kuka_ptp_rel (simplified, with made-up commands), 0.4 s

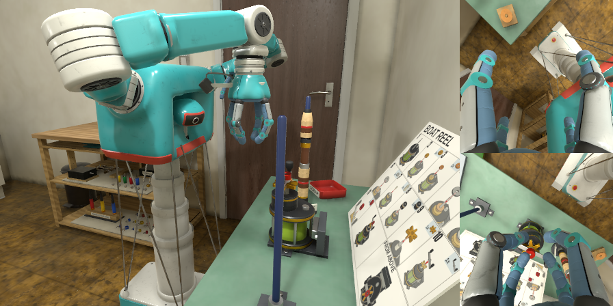R joints 81 76 -56 114 -76 100 164, 408 -300 250, -1 -1 -100, 26 96 -1, 33, tips 0 -23 123, 23 0 123, 0 23 123, -23 0 123. L joints 105 44 -56 124 -62 98 17, 275 84 308, 0 0 -100, 0 -100 0, 126, tips 0 73 123, 73 0 123, 0 -73 123, -73 0 123. Torso joints 372. Base. Camera 560 -841 372, -33 91 -27, 94 33 -2

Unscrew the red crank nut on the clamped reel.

R: PTP_REL {A1 0.27, A2 -11.32, A3 -4.13, A4 -12.90, A5 -7.36, A6 -1.51, A7 1.34}
R: GRIP(32.7)
L: PTP_REL {A1 -0.34, A2 -0.03, A3 -0.21, A4 0.20, A5 -0.35, A6 -0.19, A7 -0.01}
SET_torso({t1 2.4})
